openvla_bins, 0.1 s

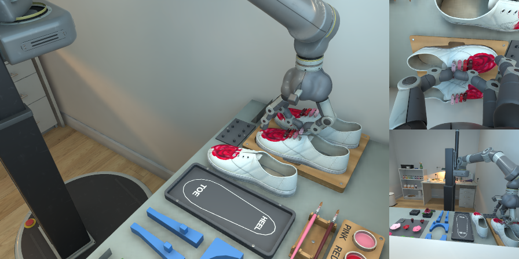R 283 -5 836, 12 80 59, -79 -28 55, 1, tips 0 -14 158, 30 95 176, 0 10 160, -30 99 175. Base. Camera 645, -5 -77 -63

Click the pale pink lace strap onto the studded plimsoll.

128 129 129 128 128 128 0 128 128 127 128 127 129 128 128 128 128 127 128 128 128 128
